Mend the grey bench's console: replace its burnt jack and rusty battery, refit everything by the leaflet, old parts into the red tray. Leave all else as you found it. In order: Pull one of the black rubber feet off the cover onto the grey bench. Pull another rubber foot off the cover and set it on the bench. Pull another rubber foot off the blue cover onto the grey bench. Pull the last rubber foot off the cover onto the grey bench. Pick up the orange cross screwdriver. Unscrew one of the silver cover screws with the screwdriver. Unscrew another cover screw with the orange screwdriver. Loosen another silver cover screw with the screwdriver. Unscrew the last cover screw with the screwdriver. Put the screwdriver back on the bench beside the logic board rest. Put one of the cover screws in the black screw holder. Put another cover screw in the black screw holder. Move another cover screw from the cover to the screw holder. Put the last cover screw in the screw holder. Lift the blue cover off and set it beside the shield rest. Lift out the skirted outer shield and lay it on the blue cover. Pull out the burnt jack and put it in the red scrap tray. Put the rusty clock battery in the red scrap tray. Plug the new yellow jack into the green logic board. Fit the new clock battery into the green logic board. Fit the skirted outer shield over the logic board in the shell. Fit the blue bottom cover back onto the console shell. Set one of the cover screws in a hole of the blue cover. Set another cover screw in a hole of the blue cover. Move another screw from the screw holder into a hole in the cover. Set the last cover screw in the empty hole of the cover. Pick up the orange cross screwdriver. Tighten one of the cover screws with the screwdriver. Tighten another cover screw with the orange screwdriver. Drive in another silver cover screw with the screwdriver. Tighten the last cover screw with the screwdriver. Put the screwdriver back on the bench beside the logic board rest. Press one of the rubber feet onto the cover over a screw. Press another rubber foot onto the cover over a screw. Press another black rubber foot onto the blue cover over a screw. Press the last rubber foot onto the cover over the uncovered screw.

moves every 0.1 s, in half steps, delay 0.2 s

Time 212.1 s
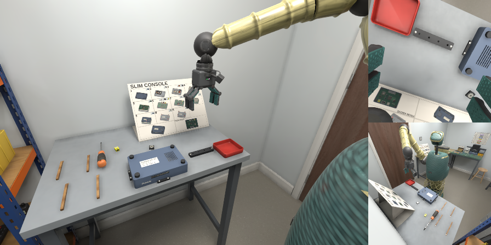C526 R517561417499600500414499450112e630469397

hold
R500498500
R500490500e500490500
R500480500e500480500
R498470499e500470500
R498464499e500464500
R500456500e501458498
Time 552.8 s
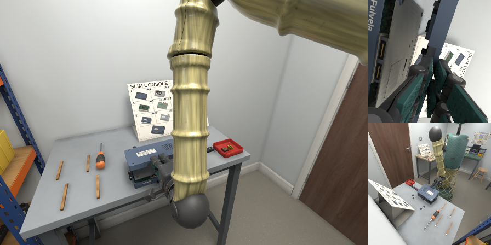C526 R478593369456514589494401513005e509472357

hold
hold
R500510500
R501524503
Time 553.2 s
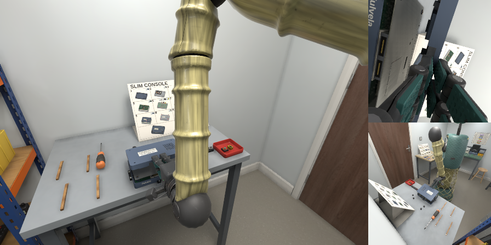C526 R478593369456514589494401513005e509472357

R501530503
R500528500
R502526496
R502522496
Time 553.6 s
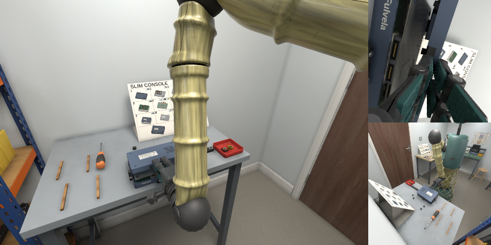C526 R478599370456514589494401513005e507478358

R503516495
R502512496499500497510
R502504496497500496508
R501496498496500495514
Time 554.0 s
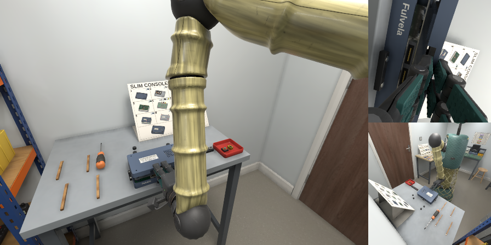C526 R478602369456512589495401511006e505482358

R500490500491500495500e510470498
R499492502486500492500
R499496502479500489500
R499502502474500486500
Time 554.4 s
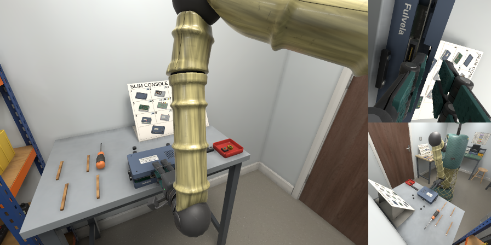C526 R478602369457519588492402517020e507477358

R499504502469500486500
R498504504466500484500
R499506502464500483500
R501508503466500482500
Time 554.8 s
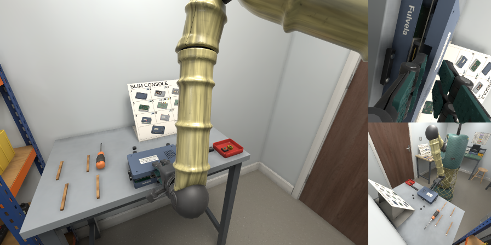C526 R478602369460542581482409538020e518466363

R501510503468500483500
R499510502470500484500
R499512502476500490500
R499518502484500492500
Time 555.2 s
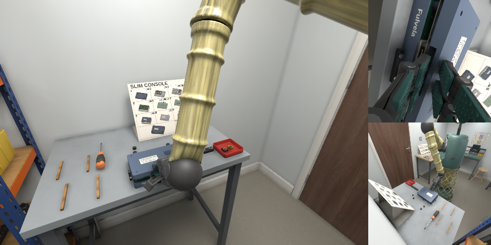C526 R478603369466564569472423558020e529457368

R499518502490500493500
R500520500496500495500
R502518496502500496500
R504514493504500497500
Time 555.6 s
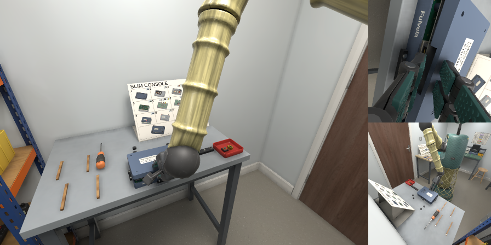C526 R478603369467569565471428563022e533455369

R506508489504500497500
R508500489502500496500
R508482486
R509474480
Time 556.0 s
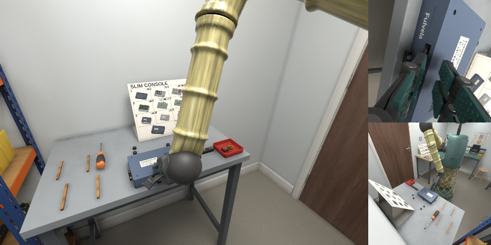C526 R479604367467567567471426560020e530457368

R504482484
hold
R500500500500500500503
hold
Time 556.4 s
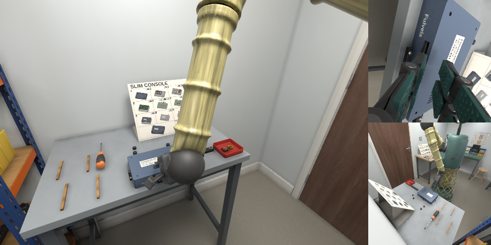C526 R480600364468567567471426560020e531453366

hold
hold
hold
R503492504493530496500
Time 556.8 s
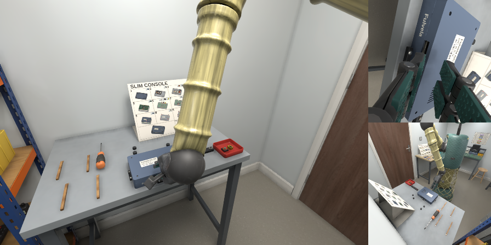C526 R480600365467567567471426560023e531453367

R507484508485562494500
R510480512480580496500
R517484520478590499493
R523488530475594505500
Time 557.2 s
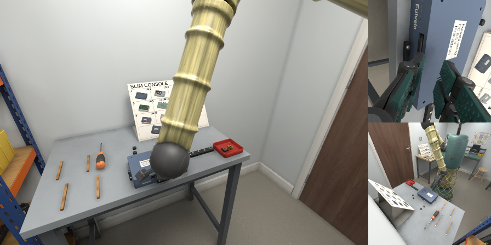C526 R481598366494574567494432573023e531451366

R524490535476594507500
R528492542478596511500
R528496545481596515500
R532498551483594518500
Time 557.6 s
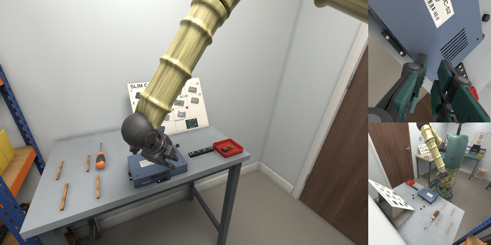C526 R486595373530585544549447569016e542455375

R533500554486592522500
R533502554491592522500
R533504554494592524500
R528508553500592525500
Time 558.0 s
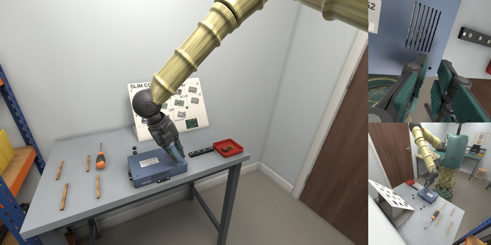C526 R493595385535593510590464523016e562461387

R529510552503592524500
R527512548507590524500e586510521
R524514544513590523500
R521518541517592520500
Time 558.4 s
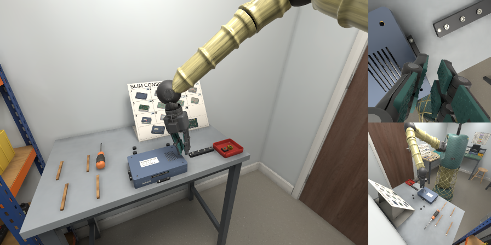C526 R499598396517598492589481458016e581464394

R518520534518588517500
R514528525514566512500
R510532519510540507500
R506524510505518503500
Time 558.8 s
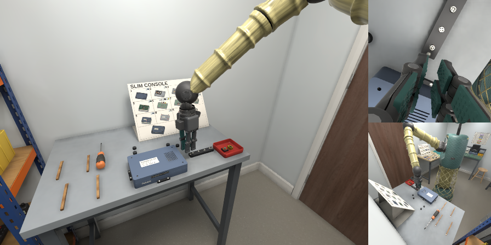C526 R503603404501600498550498413016e587461393

hold
hold
R501498498501500498500
hold
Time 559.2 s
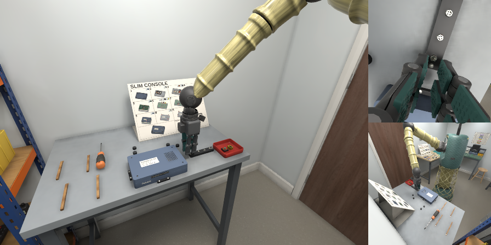C526 R504606405499600500542500409016e586461393

hold
R500510500
R500520500
R500520500
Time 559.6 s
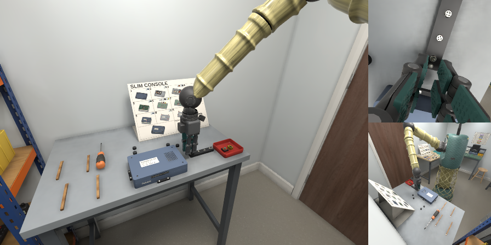C526 R504607405500600500542500409016e585461393

R500512500
R498504499
R498500499
hold
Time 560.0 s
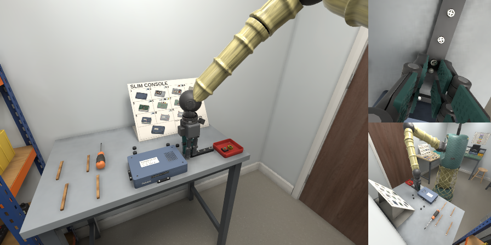C526 R504610405500600500542500409016e584463394

R500498500500500500491
hold
hold
R498502499500500500497
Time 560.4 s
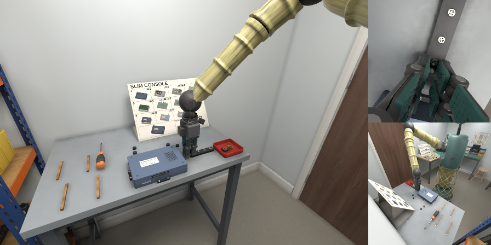C526 R504610405500600500542500409006e584463394

hold
R500502500
hold
hold
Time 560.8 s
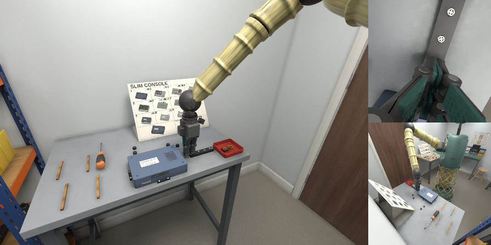C526 R504610405500600500542500409000e584463394

R500502500500500500510
hold
hold
hold
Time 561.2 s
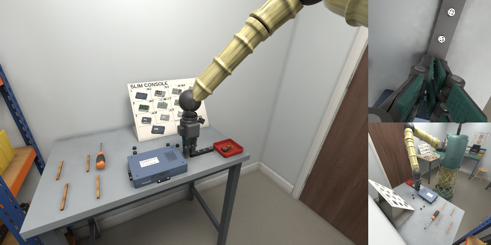C526 R504609405500600500542500409015e584463394

R501490498
R499474497
R499472497
R499484497
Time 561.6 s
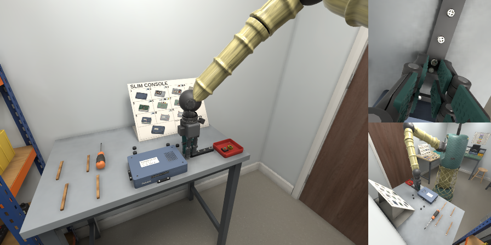C526 R504608405500600500542500409016e585462393

hold
hold
hold
R500512500
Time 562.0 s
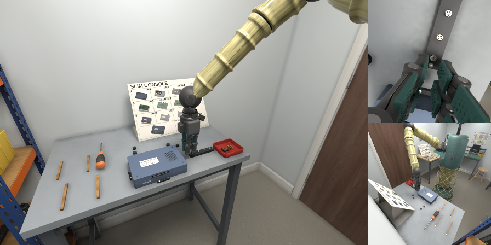C526 R504606405500600500542500409016e586461393

R500524500
R500522500
R500512500
hold
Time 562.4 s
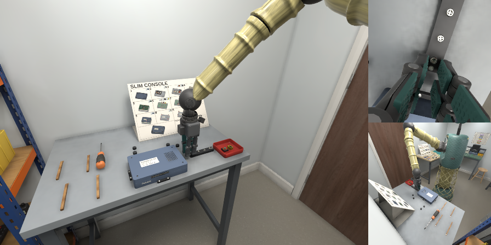C526 R504610405500600500542500409016e584463394

R499500497
R498500499500500500491
R500500500
hold
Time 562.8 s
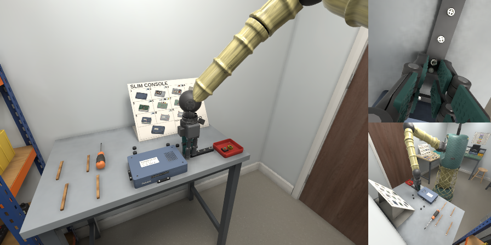C526 R504610405500600500542500409016e583463394

hold
hold
R498500499500500500497
hold
hold
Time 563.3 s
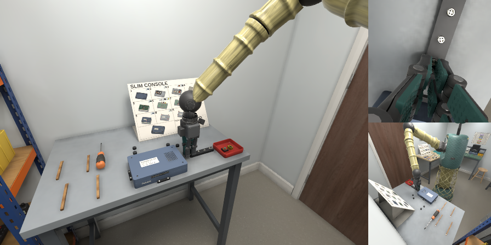C526 R504610405500600500542500409007e584463394

R501496498
R501490498
R500484500
R498478499
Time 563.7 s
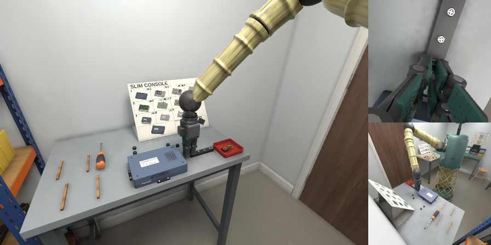C526 R504609405500600500542500409007e584463394

R498472499
R499462497500498500500
R491450491500490500500
R478442477500482500500
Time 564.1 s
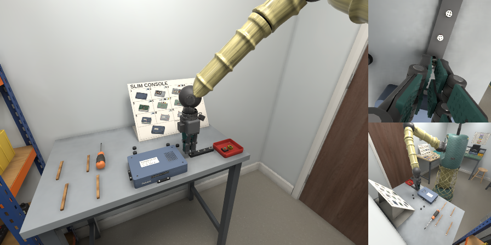C526 R504603405500600500543500410007e587460393

R452454454500476500500
R427470432500472500500
R413486420500472500500
R413492417500476500500
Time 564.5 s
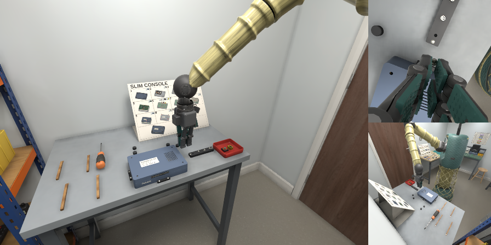C526 R497594398500600500555500417007e586456391

R414496416500478500500
R415500416500478500500
R413504417500478500500
R415508421499478502500
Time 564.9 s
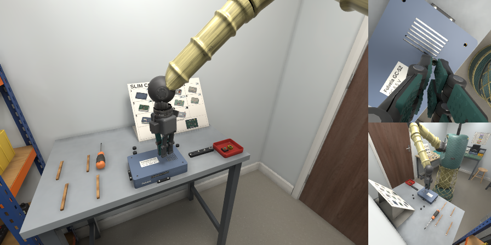C526 R476593378501600501571500429007e564454384

R423512427499476502500
R434516436499476502500
R447522451499474502500
R461526463499474502500
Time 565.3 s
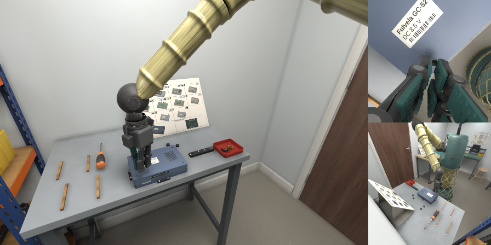C526 R460595363500600501582500443007e547457379

R481518481500484500500
R494506494
hold
hold
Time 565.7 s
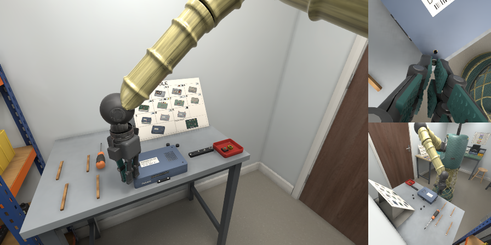C526 R454599358500600501588500453007e540461377

hold
R505502507
R509504514
R508504511
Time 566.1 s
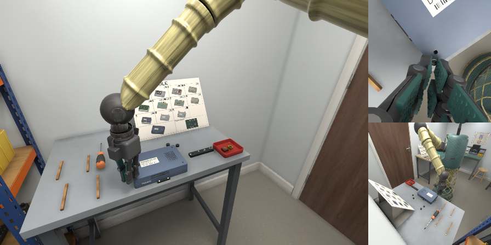C526 R454599358500600501588500453007e541461378

R503506504
R500506500
R499506497
R501504498
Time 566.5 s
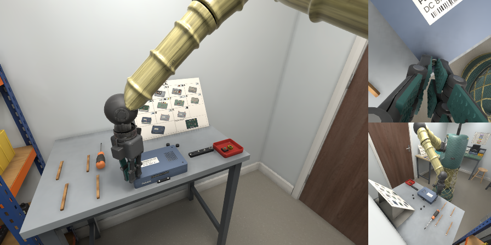C526 R455600360500600500588500453007e542462379

R501504498
R500504500
hold
R500502500
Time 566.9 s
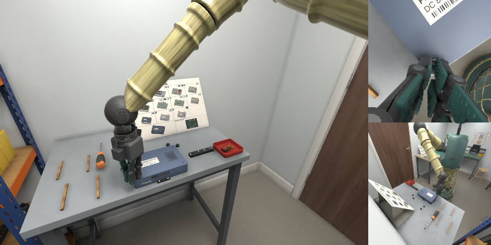C526 R456601360500600500588500453007e541462379

hold
hold
R500502500500500500509
hold
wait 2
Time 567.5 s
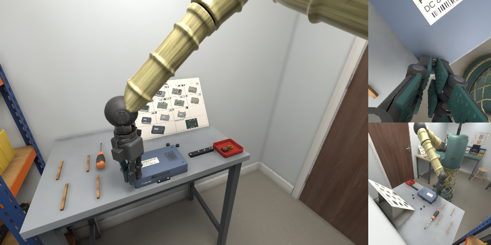C526 R456602360500600500588500453016e541463379

R504490502500506500500
R511476508500514500500
R528470524500520500500
R550476542500526500500
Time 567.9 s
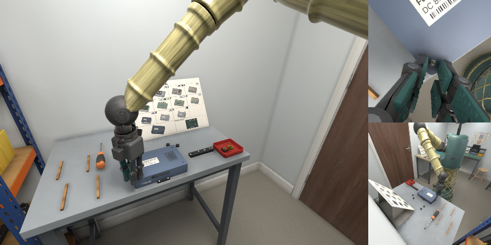C526 R457600361500600500586500449016e543461379

R567484558500526500500
R579490569500526500500
R585494575500524500500
R588496574500522500500e591498530
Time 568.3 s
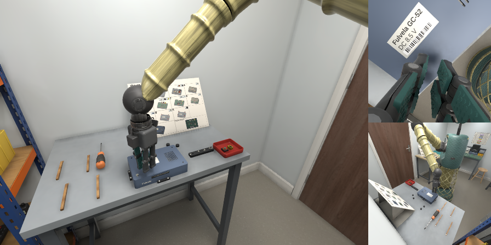C526 R470596372500600500575500434016e556456383

R585502575500522500500
R585506575501522498500
R584510572501522498500
R584512572501522498500
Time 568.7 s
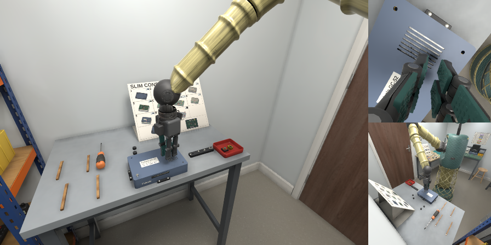C526 R488596389499600500563500422016e576456389

R580516567501524498500
R569522562500524500500
R553530549500520500500
R539536532501514498500
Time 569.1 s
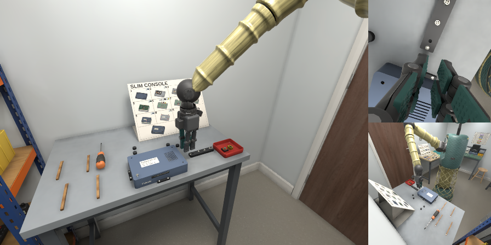C526 R505600404499600500548500412016e590458392

R520530517
R506514506
R500502500
hold
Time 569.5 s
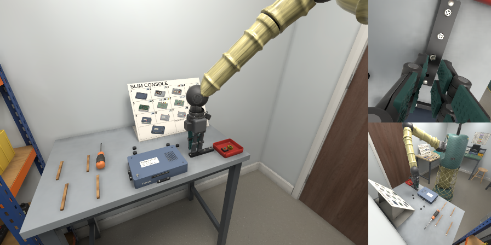C526 R511606409500600500542500409016e592461394

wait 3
R498498499
hold
hold
R499498497
hold
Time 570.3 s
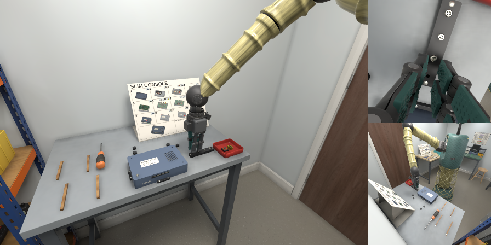C526 R511606408500600500543500409016e592461394

R498500499
R500512500
R500520500
R501520498
R501512498
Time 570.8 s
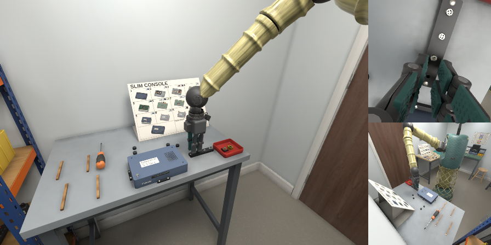C526 R511608408500600500543500410016e591462394

hold
hold
R500500500500500500491
R500500500
